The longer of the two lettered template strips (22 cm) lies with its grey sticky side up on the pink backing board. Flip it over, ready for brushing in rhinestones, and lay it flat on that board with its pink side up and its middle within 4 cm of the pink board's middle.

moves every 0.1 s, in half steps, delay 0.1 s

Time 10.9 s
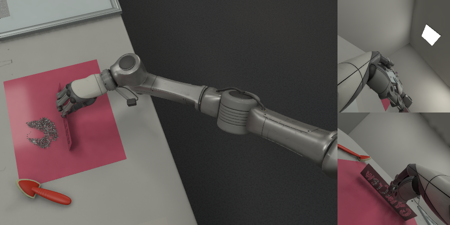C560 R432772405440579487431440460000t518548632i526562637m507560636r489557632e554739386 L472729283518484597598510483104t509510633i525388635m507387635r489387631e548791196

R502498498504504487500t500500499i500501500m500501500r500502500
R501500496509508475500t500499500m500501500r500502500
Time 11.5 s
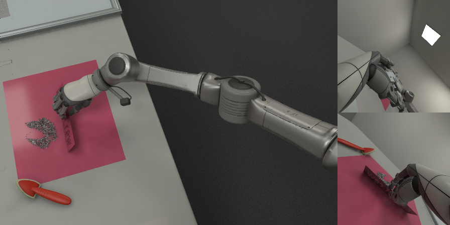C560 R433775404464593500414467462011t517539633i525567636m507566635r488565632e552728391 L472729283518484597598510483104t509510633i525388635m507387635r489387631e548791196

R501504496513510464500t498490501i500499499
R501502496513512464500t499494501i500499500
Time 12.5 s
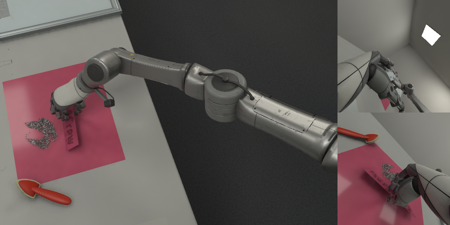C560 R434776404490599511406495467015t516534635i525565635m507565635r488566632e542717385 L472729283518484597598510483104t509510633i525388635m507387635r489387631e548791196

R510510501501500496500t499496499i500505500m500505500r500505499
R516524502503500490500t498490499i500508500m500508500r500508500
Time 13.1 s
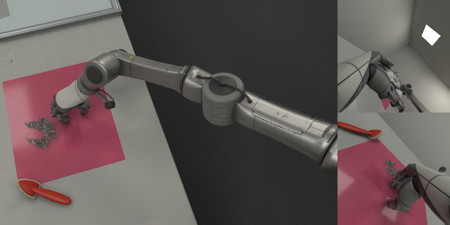C560 R436780405495599513406500467041t514520633i525577635m507577635r488578631e541718382 L472729283518484597598510483104t509510633i525388635m507387635r489387631e548791196

R506490499
R506480499
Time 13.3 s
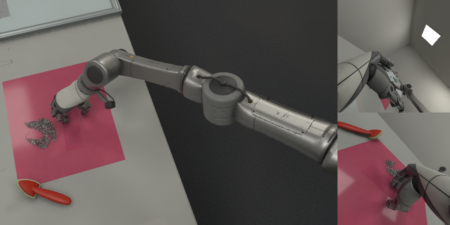C560 R436780405495599513406500467039t514523634i525579636m507577635r488578631e541717383 L472729283518484597598510483104t509510633i525388635m507387635r489387631e548791196

R504462497
R504448497i500499500
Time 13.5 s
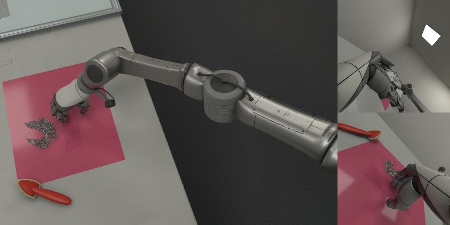C560 R436777405495599513406500467039t514524634i525579636m507577635r488578631e542716385 L472729283518484597598510483104t509510633i525388635m507387635r489387631e548791196

R504458497
R504480497500500500500
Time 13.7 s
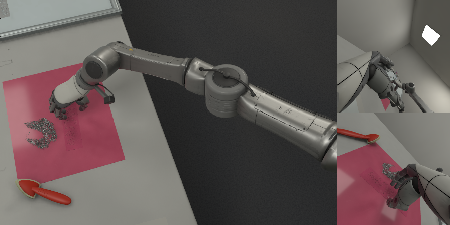C560 R436772405495599513406500467038t514524634i525579636m507577635r488578631e543713387 L472729283518484597598510483104t509510633i525388635m507387635r489387631e548791196

Ri500499500
hold
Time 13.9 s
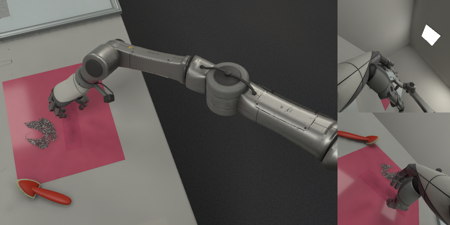C560 R436771405495599513406500467038t514524634i525578636m507577635r488578631e543713387 L472729283518484597598510483104t509510633i525388635m507387635r489387631e548791196

R506494499t500499500i500501500m500501500r500501500
R514468502495500511500t499496500i500504500m500505500r500504500
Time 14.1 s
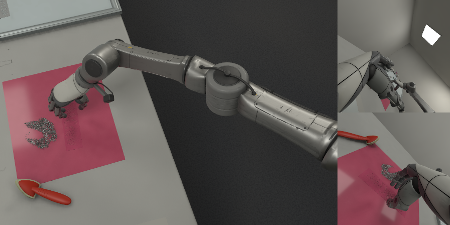C560 R436771405495599513406500467038t514524634i525578636m507577635r488579631e543713387 L472729283518484597598510483104t509510633i525388635m507387635r489387631e548791196

R525440507489500522500t499492500i500508500m500508500r500508500
R536430511484498529500t498490500i500510500m500510500r500510500e578518568
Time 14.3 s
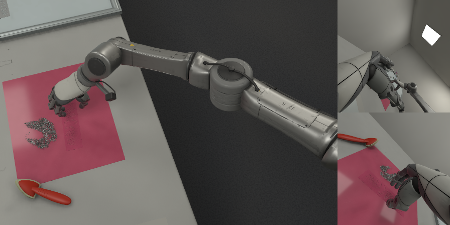C560 R438766406488599510406492467046t514520634i525582636m507582635r488582631e550712394 L472729283519484597598510483104t509510633i525388635m507387635r489387631e548791196

R540436513480498531500t498489499i500511499m500511500r500511500e579528558
R542446514480498531500t498489499i500511499m500511500r500511500e577536548
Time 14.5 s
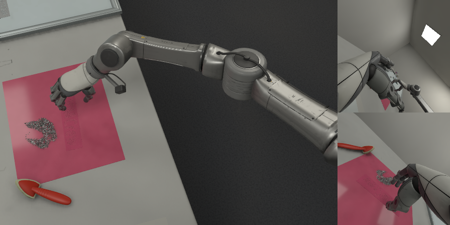C560 R441759407478597504408480467059t512514634i525589636m507588635r488589631e559714401 L472729283518484597598510483104t509510633i525388635m507387635r489387631e548791196

R542452514480498531500t498489500i500511500m500511500r500511500
R544458514480498531500t498489500i500511500m500511500r500511500
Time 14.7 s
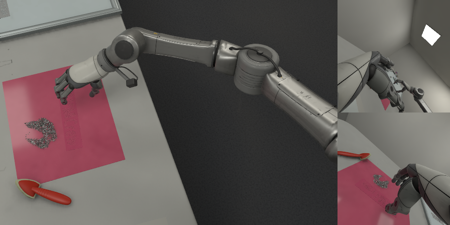C560 R445754408467594497411468469073t511507634i525596635m507595635r488596631e567718406 L472729283519484597598510483104t509510633i525388635m507387635r489387631e548791196

R544460514482498531500t498489500i500510500m500511500r500511500
R542462512482498531500t498489500i500509500m500511500r500511500
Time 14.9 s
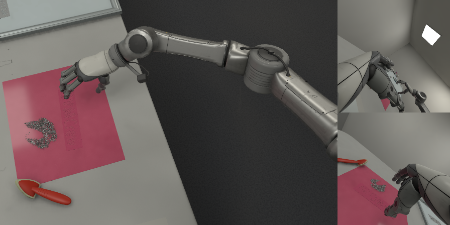C560 R449750409457590491415457470087t510500634i525603635m507602635r488603631e574723408 L472729283519484597598510483104t509510633i525388635m507387635r489387631e548791196

R540464511482498529500t498490499m500510500r500510500
R534472511485498524500
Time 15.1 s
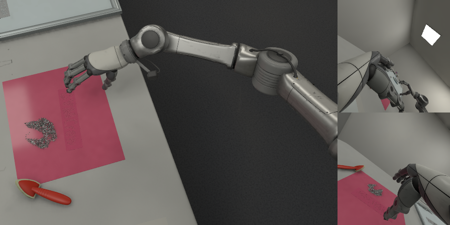C560 R453746410448584485420446473101t509492634i525608635m507609635r488610631e580728409 L472729283519484597598510483104t509510633i525388635m507387635r489387631e548791196

R525478509488498518500i500503500
R512488502493500511500i500504500
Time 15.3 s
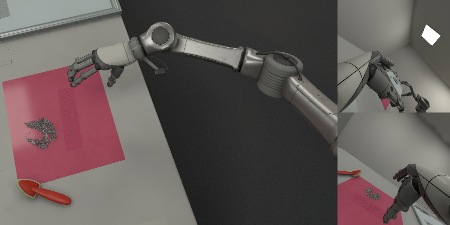C560 R455743411443580482424440475104t509490633i525610635m507612635r488613631e584731409 L472729283519484597598510483104t509510633i525388635m507387635r489387631e548791196

R504494499
hold
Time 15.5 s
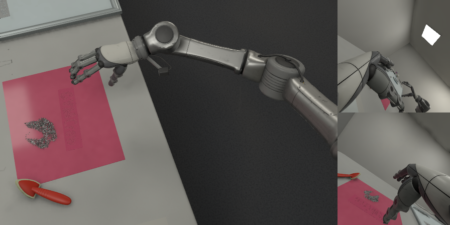C560 R456743412441579481425438476104t509490633i525612635m507612635r488613631e584732409 L472729283518484597598510483104t509510633i525388635m507387635r489387631e548791196

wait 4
R501498496
hold
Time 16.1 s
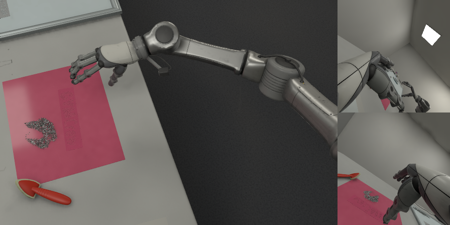C560 R456743412441579481425438476104t509490633i525611635m507612635r488613631e584733409 L472729283518484597598510483104t509510633i525388635m507387635r489387631e548791196

hold
hold
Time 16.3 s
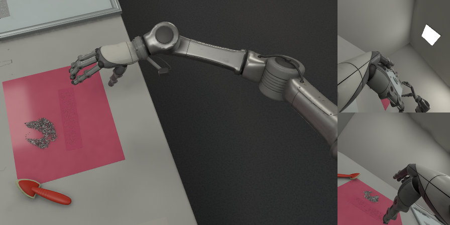C560 R455743411441579481425438476104t509490633i525611635m507612635r488613631e584733409 L472729283518484597598510483104t509510633i525388635m507387635r489387631e548791196

hold
hold
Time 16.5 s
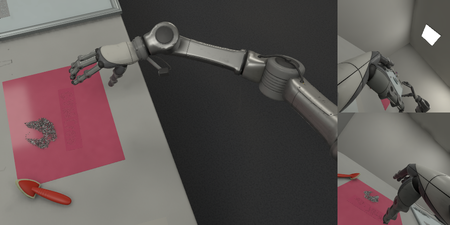C560 R456743411441579481425438476104t509490633i525611635m507612635r488613631e584733409 L472729283518484597598510483104t509510633i525388635m507387635r489387631e548791196

hold
hold
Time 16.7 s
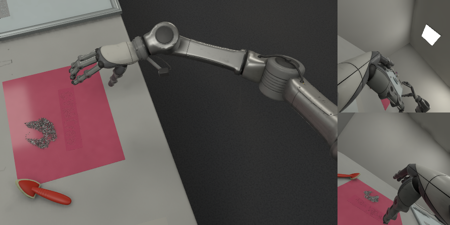C560 R456743411441579481425438476104t509490633i525611635m507612635r488613631e584733409 L472729283518484597598510483104t509510633i525388635m507387635r489387631e548791196

hold
hold
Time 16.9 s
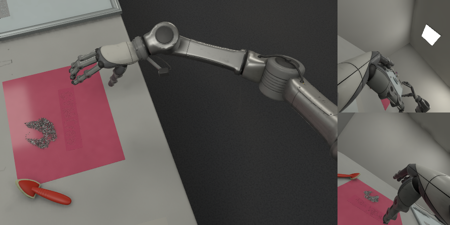C560 R456743411441579481425438476104t509490633i525611635m507612635r488613631e584733409 L472729283518484597598510483104t509510633i525388635m507387635r489387631e548791196

done
